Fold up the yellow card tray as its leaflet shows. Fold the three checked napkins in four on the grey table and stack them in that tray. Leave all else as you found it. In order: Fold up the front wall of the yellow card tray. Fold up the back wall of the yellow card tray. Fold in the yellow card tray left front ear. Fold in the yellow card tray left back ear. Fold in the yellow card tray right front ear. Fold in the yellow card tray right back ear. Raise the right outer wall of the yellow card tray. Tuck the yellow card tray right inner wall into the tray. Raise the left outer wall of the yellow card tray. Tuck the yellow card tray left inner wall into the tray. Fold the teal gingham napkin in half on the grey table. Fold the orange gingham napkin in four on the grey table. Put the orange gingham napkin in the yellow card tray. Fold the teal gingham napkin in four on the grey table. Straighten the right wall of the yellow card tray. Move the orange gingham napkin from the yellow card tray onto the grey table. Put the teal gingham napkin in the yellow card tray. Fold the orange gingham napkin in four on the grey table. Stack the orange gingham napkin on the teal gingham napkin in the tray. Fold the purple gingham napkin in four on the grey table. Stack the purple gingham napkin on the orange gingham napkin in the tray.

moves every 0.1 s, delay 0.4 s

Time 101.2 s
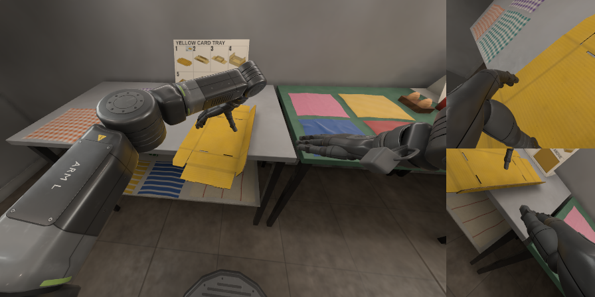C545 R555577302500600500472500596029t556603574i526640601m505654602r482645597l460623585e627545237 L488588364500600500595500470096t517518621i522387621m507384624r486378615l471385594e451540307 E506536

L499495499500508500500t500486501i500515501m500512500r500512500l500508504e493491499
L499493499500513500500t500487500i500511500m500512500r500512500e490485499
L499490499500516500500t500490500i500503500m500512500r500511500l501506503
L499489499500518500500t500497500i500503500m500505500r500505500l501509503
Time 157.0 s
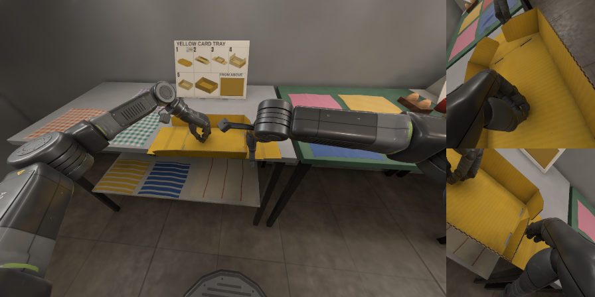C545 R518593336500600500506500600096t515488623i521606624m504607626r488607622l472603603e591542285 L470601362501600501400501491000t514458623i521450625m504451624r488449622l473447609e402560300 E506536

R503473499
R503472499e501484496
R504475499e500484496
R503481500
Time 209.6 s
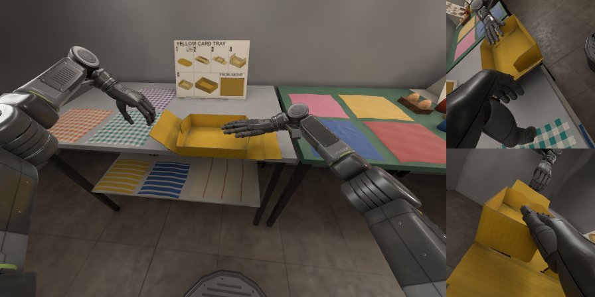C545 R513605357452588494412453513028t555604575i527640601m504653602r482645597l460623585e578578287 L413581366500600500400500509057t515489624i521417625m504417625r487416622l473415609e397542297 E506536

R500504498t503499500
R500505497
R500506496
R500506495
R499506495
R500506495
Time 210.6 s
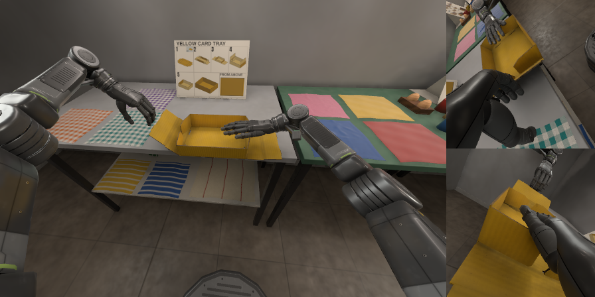C545 R513605356452588493412453513028t556604574i527641601m504653602r482645597l460623585e579578286 L413581366500600500400500509057t515489624i521417625m504417625r487416622l473415609e397542297 E506536

R500505496
R501505497
Ri500499500
Ri500503496
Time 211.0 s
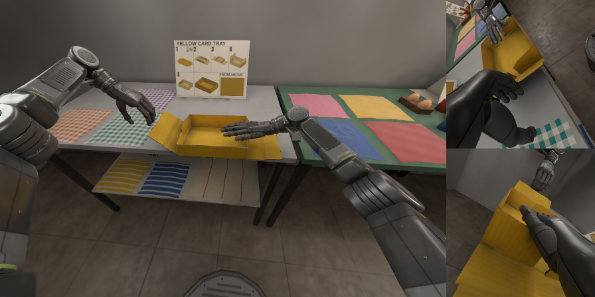C545 R513606355452588494412453513028t557604574i527641601m504653602r482645597l460623585e580579285 L413581366500600500400500509057t515489624i521417625m504417625r487416622l473415609e397542296 E506536

R500504498
hold
hold
R500505498t500499500
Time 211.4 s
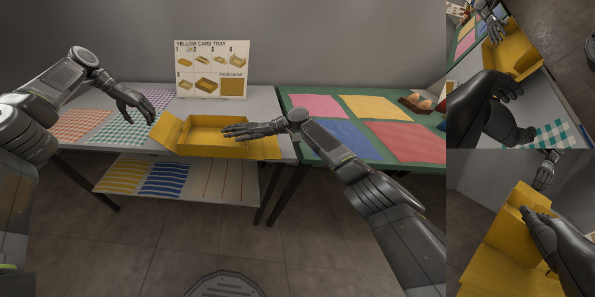C545 R513607355452588494412453513028t556604575i527640601m504653602r482645597l460623585e581580285 L413581366500600500400500509057t515489624i521417625m504417625r487416622l473415609e397542297 E506536

R500506498499500500500i500499500
R500506497498500500500t500499500i500503496
R500506497497500500500t503499500
R500507497497499500500t505498500
R500507498497499500500
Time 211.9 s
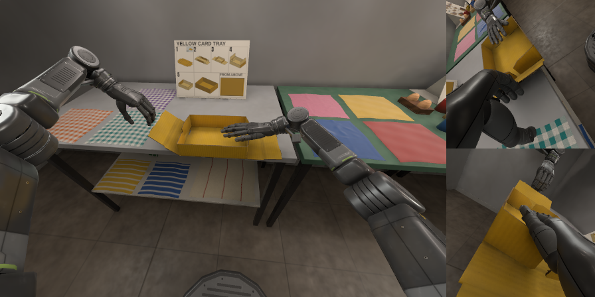C545 R513607355452588494412453513028t556604575i526641601m504653602r482645597l460623585e581580285 L413581366500600500400500509057t515489624i521417625m504417625r487416622l473415609e397542297 E506536

R500507498497500500500
Rt504499500i500499500
Rt503499501i501503496
Rt499500501
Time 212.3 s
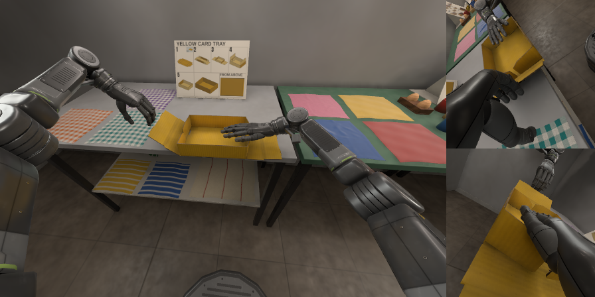C545 R513607354452587492413454514029t556603574i526641601m504653602r482645597l460623585e580580285 L413581366500600501400500509057t515489624i521417625m504417625r487416622l473415609e397542297 E506536

R500507499t495502501
Rt494502501
Rt495501501
Rt496501501i500499500
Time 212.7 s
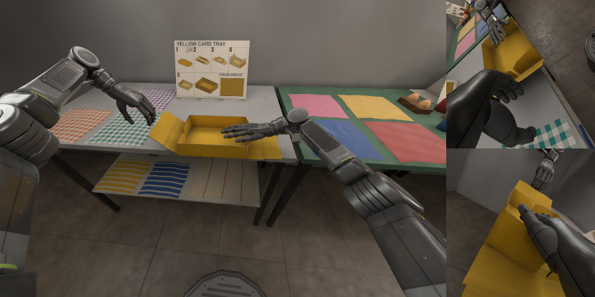C545 R513607354452587492413454515029t560602574i526639602m504653602r482645597l460623585e580580285 L413581366500600500400500509057t515489624i521417625m504417625r487416622l473415609e397542297 E506536

R501507499i500503496
Ri500503496
L500502500
Rt498500502 L500506502
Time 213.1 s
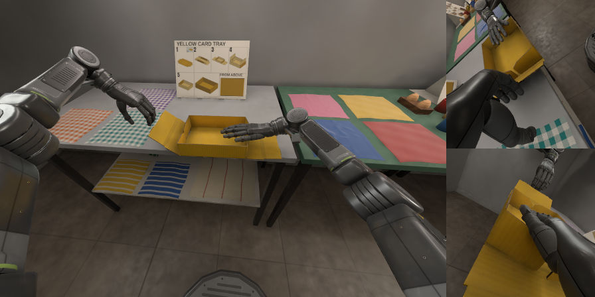C545 R513607354452587491413454515028t556604574i527641600m504653602r482645597l460623585e580580285 L413581366500600500400500509057t515489624i521417625m504417625r487416622l473415609e397542297 E506536

L501509502
Rt499499502 L503509500
L507504499
L511497498
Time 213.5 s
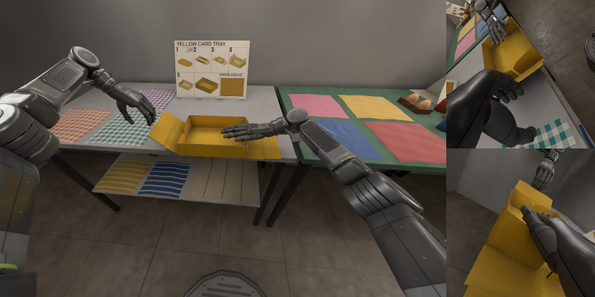C545 R513607354452587491413454515027t555605574i526640601m504653602r482645597l460623585e580580285 L413582366500600501400500509057t515489624i521417625m504417625r487416622l473415609e397542297 E506536

L516490498
L519487498
L521487498
Rt501500500 L522487498
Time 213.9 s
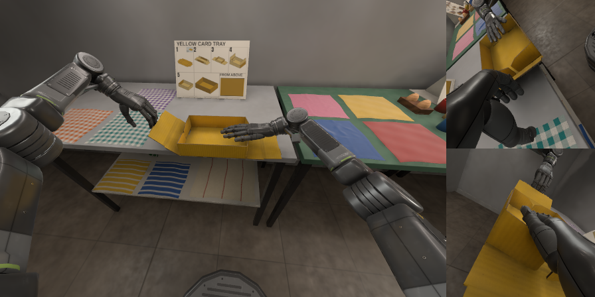C545 R513607354452587491413454515028t554604575i526640601m504653602r482645597l460623585e580580285 L414585367500600500400500509057t515489624i521417625m504418625r487416622l473415609e397544297 E506536

L523488497m500498500
L524487497
Rt501499501 L523488497e503491501
Rt501499501 L522489498m500499501
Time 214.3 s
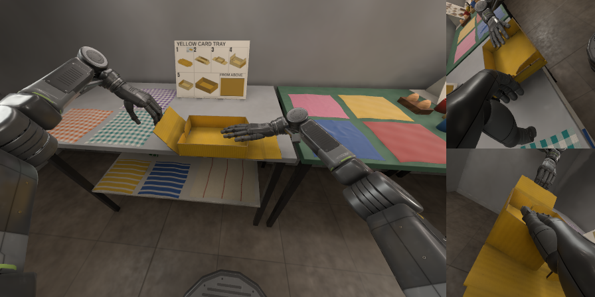C545 R513607354452587491413454515028t554604575i526640601m504653602r482645597l460623585e580580285 L420581366500600501400500509057t515489624i521417625m504418625r487416622l473415609e396542297 E506536

L521492498499499500500
L520494498
L517495498500500500500m500499500
L516496498
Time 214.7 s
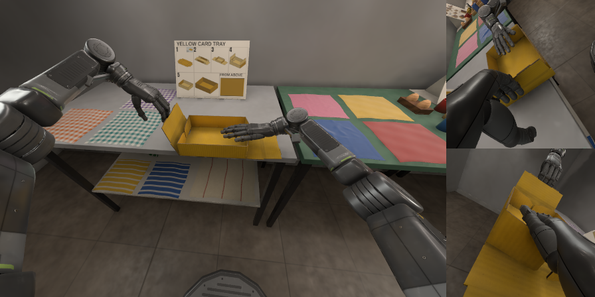C545 R513607354452587491413454515028t556604574i526640601m504653602r482645597l460623585e580580285 L428577365500600501400500509057t515489624i521417625m504417625r487416622l473415609e397540297 E506536

L516497498
L517499498
Rt499499501 L516500498
L516502498
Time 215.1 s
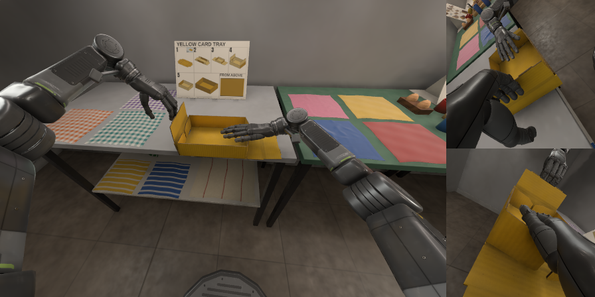C545 R513607354452587491413454515028t557604574i526640601m504653602r482645597l460623585e580580285 L437574365500600500400500508057t515489624i521417625m504417626r487416622l473415609e398538297 E506536

Rt499499501 L515503498
R500508498 L515505498
Rt503499501 L511503499
R501507498t504498501
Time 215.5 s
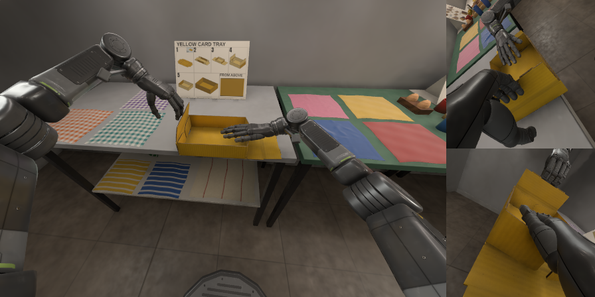C545 R513607354452587491413454515028t556604574i526640601m504653602r482645597l460623585e580580285 L443574364500600500400500508057t515489624i521417625m504417626r487416622l473415609e399538298 E506536

Rt503499501 Lm500496499
Rt500499501
R500508498 L500500499m500495500
hold
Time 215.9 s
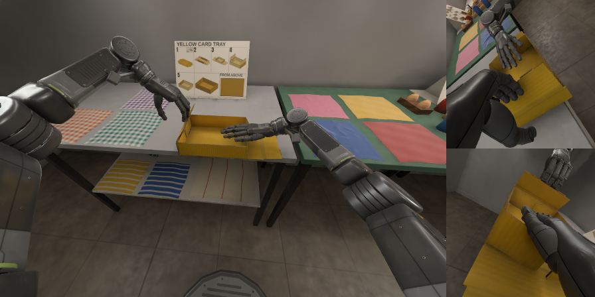C545 R513607354452587491413454515028t554604574i526640601m504653602r482645597l460623585e580580285 L448575364500600500400500508056t515489624i521417625m504419625r487416622l473415609e400539298 E506536

Rt500500501 L502501499
Rt500500501 L506503499
L509506499m500496500
Rt500499501 L509507499
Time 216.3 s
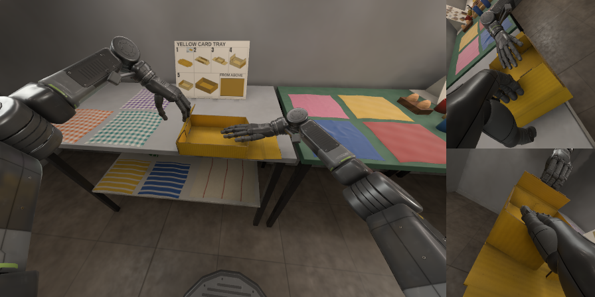C545 R513607354452587491413454515028t554604574i526640601m504653602r482645597l460623585e580580285 L448576364500600500400500508057t515489624i521417625m504418625r487416622l473415609e400539298 E506536

Rt502499501 L508507499
Rt501499501 L507507499m500496501e501499500
R501507499 L506507499
L506508499
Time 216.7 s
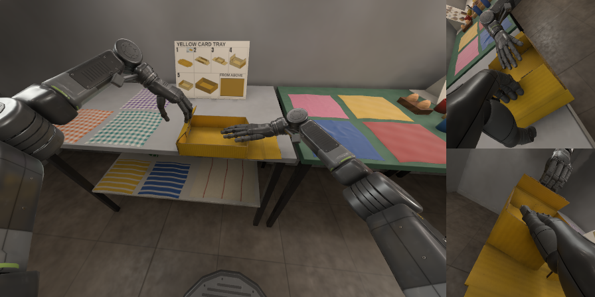C545 R513607354452587491413454515028t556604574i526640601m504653602r482645597l460623585e580580286 L450577364500600500400500508057t515489624i521417625m504418625r487416622l473415609e400540299 E506536

R501508499 L504507499
L503505499
Lm500498500
Lm500498501
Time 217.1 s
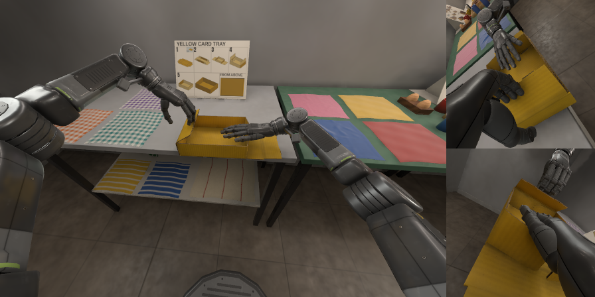C545 R513607354452587491413454515028t556604574i526641601m504653602r482645597l460623585e580580286 L452580364500600500400500508057t515489624i521418625m504416625r487416622l473415609e400540299 E506536

hold
Li500498501
R501507499t499500501 Lm500499500
R501505499 Li500499500
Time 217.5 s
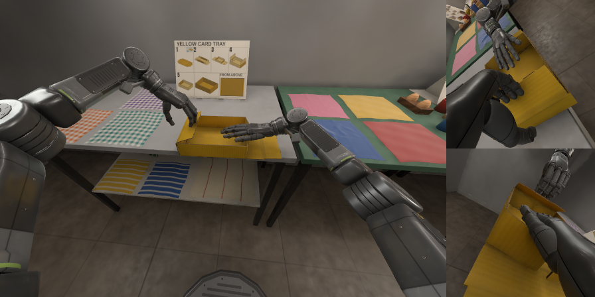C545 R513607354452587491413454515028t556604574i526641601m504653602r482645597l460623585e580580286 L453581364500600500400500508057t515489624i521418625m504416625r487416622l473415609e400541299 E506536

R501504499
R501503499t501499501 Lm500501500
hold
Lm500501500
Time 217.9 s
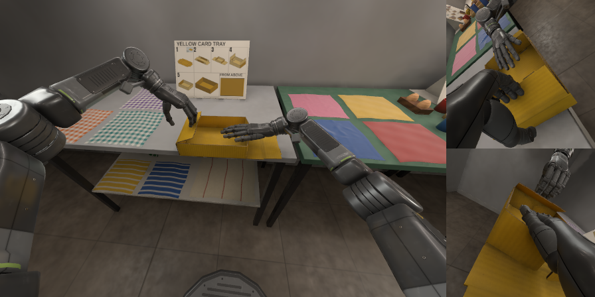C545 R513607354452587491413454515028t556604574i526641601m504653602r482645597l460623585e580580286 L453581363500600500400500508058t515489624i521418626m504415626r487416622l473415609e400541299 E506536

Lm500501500
Rt499500501 Li501498500
Ri500499500
Ri500503496 L500501499
L501504499
L501507499
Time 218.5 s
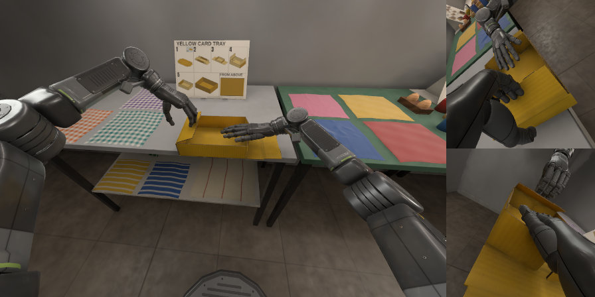C545 R513607354452587490412454515029t557603575i526641601m504653602r482645597l460623585e580580285 L453581363500600500400500509057t515489624i521418625m504417625r487416622l473415609e400541299 E506536

Rt499500500 L501509499i500498500
Ri501503496 L500508499
Rt499500500 L500509499
Ri500499500 L499509499
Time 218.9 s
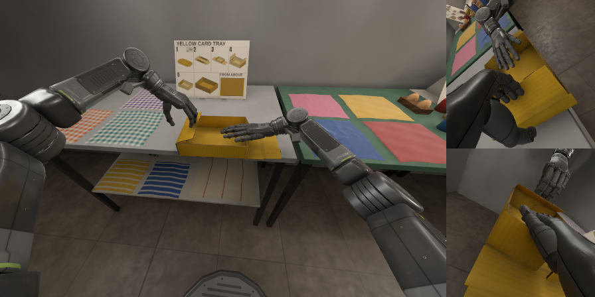C545 R513607354452587490413454515029t557603575i526640601m504653602r482645597l460623585e580580285 L453582363500600500400500508057t515489624i521417625m504417625r487416622l473415609e400541298 E506536

Rt499500500i500503496 L498509499
Rt498500500 L497509500
L497509500i500501500
L497508500
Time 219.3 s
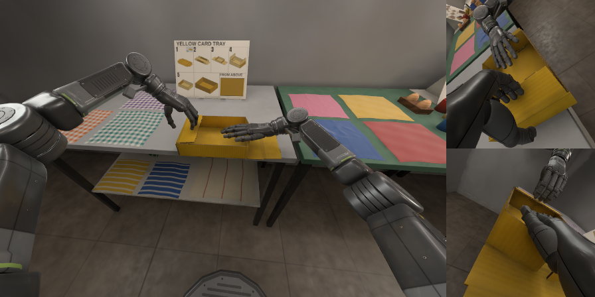C545 R513607354452587490413454515028t555604574i526641601m504653602r482645597l460623585e580580285 L454585363501600500400501508057t515489624i521417625m504417625r487416622l473415609e400542299 E506536

Rt502499501
Rt503499501i500499500
Rt504499501i501503496
Rt502499500
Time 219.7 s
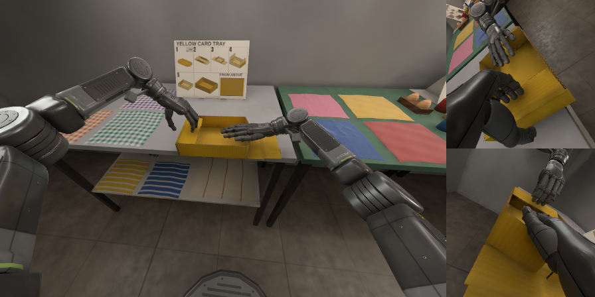C545 R513607354452587490413454515027t552605574i526641601m504653602r482645597l460623585e580580285 L453588363501600500400501509058t515489624i521416625m504416625r487416622l473415609e399544299 E506536

Lm500501501
Rt501499500
Rt501500500i500503496 L500502499t500494500i500506500m500506500r500506500l500506500
Ri500499500 L501503499t500489500i500511500m500511500r500511500l500511500
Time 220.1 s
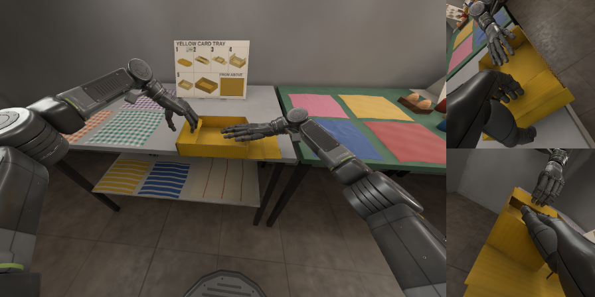C545 R513607354452587490413454515028t555604574i526640602m504653602r482645597l460623585e580580285 L453588363501600500400501509057t515489624i521417625m504417625r487416622l473415609e399544299 E506536

Rt502499501i500503496 L503504499t500495500i500502500m500502500r500506500l500505500
Rt500500501i500503496 L503505499t501484498i500507499m500506499r500504500l500503500
Rt500499501 L504505499t502472493i499514497m500509498r500503500l500503500
Rt500499501 L504506499t503465488i499520496m500511498
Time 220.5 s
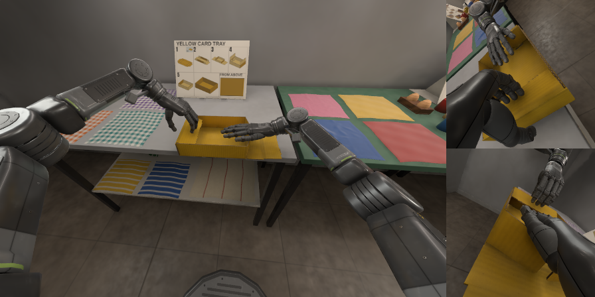C545 R513607354452587490413454515028t555604574i527641600m504653602r482645597l460623585e580580285 L453589363501600500400501509056t515488624i521418625m504417625r487417622l473416609e399544299 E506536

L504504499t503471489i499518496m500510498r500504500l500504500
Rt500500501 Lt502477492i500515497m500508499r500506500l500506500
Rt500501500 Lt501490497i500509498m500505500r500507500l500506500
Lt500498501i500505500m500502501
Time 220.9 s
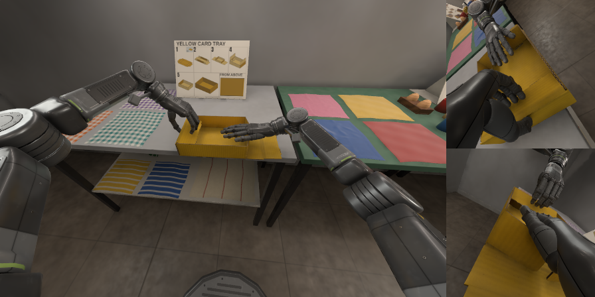C545 R513607354452587490413454515028t555604574i526640601m504653602r482645597l460623585e580580285 L455590363500600500400500508029t516471623i521429624m504426624r487426622l473425609e400545299 E506536

Rt500500499 L502501499t499502501i500502500m500500501
Rt501499500 Lt499504501i500499500m500499500
Lt499504501m500498500
Rt500500501 L499503499t500500501m500499500
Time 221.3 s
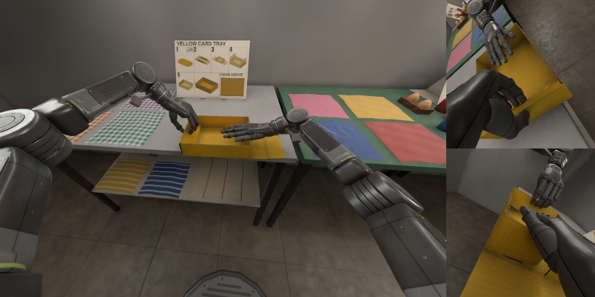C545 R513607354452587490413454515028t555604574i526640601m504653602r482645597l460623585e580580285 L456591363500600500400500508014t516463621i521435624m504433624r487433622l473431609e400545299 E506536

Rt502499501 L497505499t501497499i500501500m500501500
Rt500499501 L496507499t501500500i500498501m500499501l499501500
L496508500t500497499i500500501m500501500
L496507500t500498500i500501500r500501500
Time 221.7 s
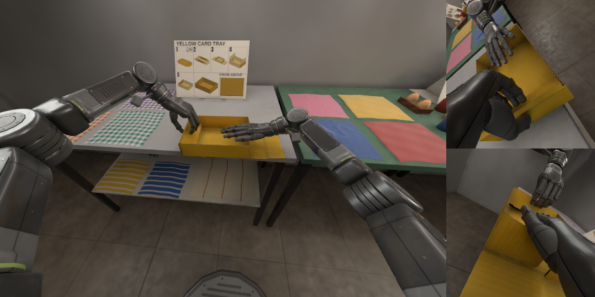C545 R513607354452587490413454515028t555604574i526640601m504653602r482645597l460623585e580580285 L456591363500600500400500509022t515469623i521434624m504432624r487435622l473432609e400545299 E506536

Rt499500501 Li500503499l500501500
Rt501500501 Lt500498500m500501500
hold
Li500502500
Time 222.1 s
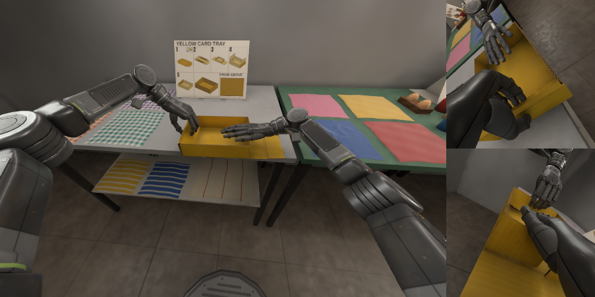C545 R513607354452587490413454515028t554604574i526640601m504653602r482645597l460623585e580580285 L456592363501600500400501509022t516468623i521432625m504431625r487434622l472433609e400546299 E506536

Lt500501500i500501500
Rt500499500 Lt500499500i500502500r500502499
L496504500
Rt499500500 L495505500t500498500r500501500
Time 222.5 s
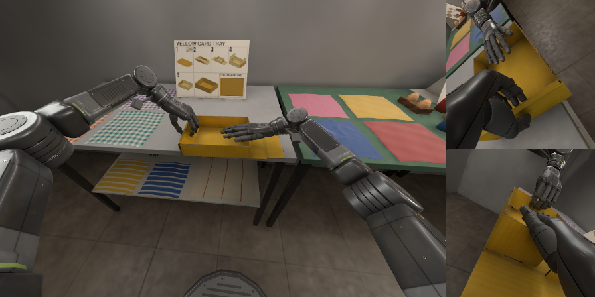C545 R513607354452587490413454515028t556604575i526640601m504653602r482645597l460623585e580580285 L455593363501600500400501509020t516467623i521432625m504432624r487435622l472434609e399547299 E506536

L494506500t500498499m500501500l500501500
Rt501500500 L494505499i500503499
Rt500500501 Lt500499500i500503500
Rt499500500 L496503500t500498500i500503500m500502500
Rt500500501 Lt500497500i500504500
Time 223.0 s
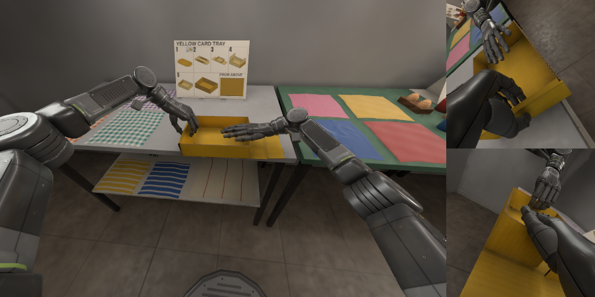C545 R513607354452587490413454515028t554604574i526640601m504653602r482645597l460623585e580580285 L455594363501600500400501509019t516466623i521432625m504432625r487435621l472434609e399547299 E506536

Lt500496499i500505499m500503500l500501500
Lt500495499i500506499r500502499
Rt500499500 Lt500494498m500503499l500502500
Lt501493498i500507499m500504499
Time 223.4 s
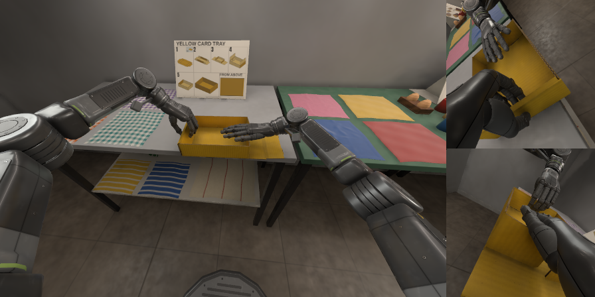C545 R513607354452587490413454515027t554605574i526641601m504653602r482645597l460623585e580580285 L454595363501600500400501509017t516464623i521433625m504432625r487434622l472434609e399547299 E506536

Rt500499501 Lt501492497i500507498
Rt502499501 Lt501491497i500508498m500504499
Rt504498501 Lt501490497l500501500
Rt502499500 Lt501490497i499508498m500504499r501502500
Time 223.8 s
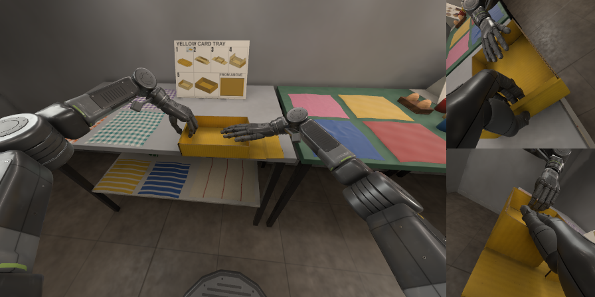C545 R513607354452587490413454515028t555604574i526641601m504653602r482645597l460623585e580580285 L454595363501600500400501509014t516463622i521434625m504434625r487435621l473436609e399548299 E506536

Ri500499500 Lt501489496i499509498
Rt502499500i500503496 Lt501492497i499508498
Lt500493498i500507498l500501500
Rt502499501 Lt500496499i500505499
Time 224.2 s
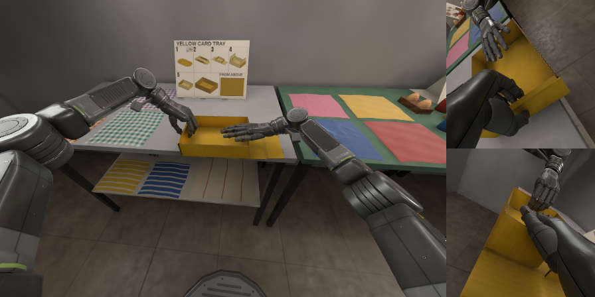C545 R513607354452587490413454515029t556604574i526641601m504653602r482645597l460623585e580580285 L454595363500600500400500509011t516461622i521436625m504435624r487436621l473437609e399548299 E506536

Rt501499501 Lt501492497i500507498
Rt499500501 L499501499t502486495i499510497m500505499r500502500
Rt498501500 L500502499t502485494
Ri500499500 Li500511497m501505498
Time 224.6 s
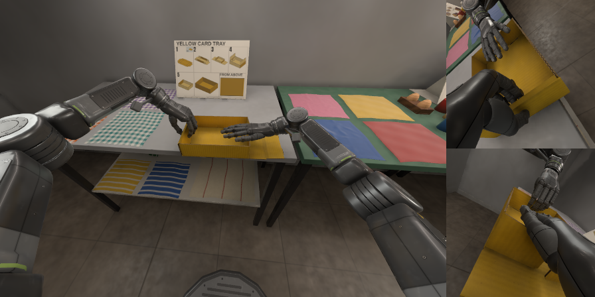C545 R513607354452587490413454515028t556603574i526640601m504653602r482645597l460623585e580580285 L454595363500600500400500509010t516461622i521436625m504436624r488436621l473438609e399547299 E506536

Rt498501500i501503496 Lt502485494m501506498r500503499l500501500
Rt495501500
Rt496501500 L500502499
hold
Rt498501501i500499500
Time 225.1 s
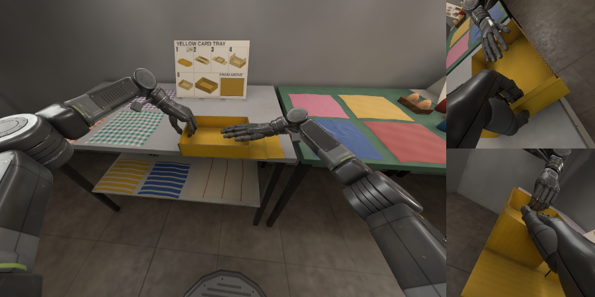C545 R513607354452587490413454515027t554604574i526639602m504653602r482645597l460623585e580580285 L454595363500600500400500509009t516461622i521437625m504437625r488437622l473438609e399548299 E506536

Ri500503496 L500502499t502482492i499511496
Rt498500501 L500501499t503473487i499516494m500508497r500503499
L500500499t504472486i499517494
Rt499499501 L500499499t504472486m500509497r500504499
Rt503498501 L501498499t504473486i499517494m500508497l500502499
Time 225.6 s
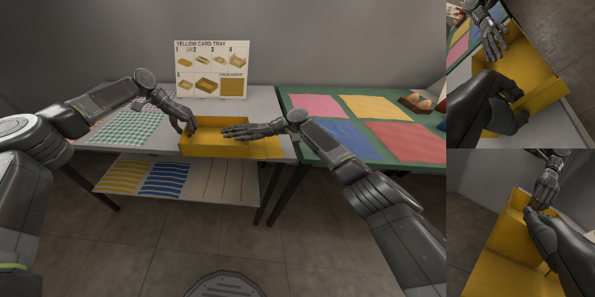C545 R513607354452587490413454515026t551606574i527640601m504653602r482645597l460623585e580580285 L454595363500600500400500508009t516461622i521437625m504437625r488438621l473439609e399548299 E506536

Rt502499501i500499500 Li499517493m500509497
Ri500503496 L501498499i499518493r500504499
hold
hold
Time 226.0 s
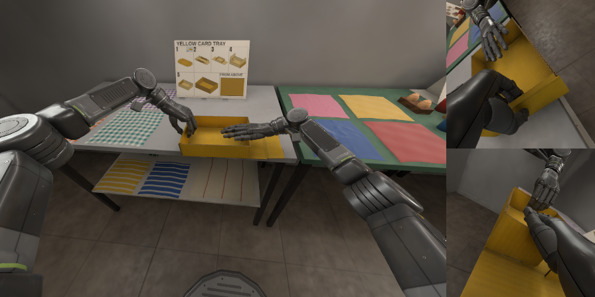C545 R513607354452587490413454515026t549606574i526641600m504653602r482645597l460623585e580580285 L454595363500600500400500509004t516458622i521439625m504439624r488439621l473439609e399548299 E506536

Rt501499500i501503496
Rt502499500i500499500 L501501499
Rt501499500i501503496 L501504499
Rt501500500 L501506499
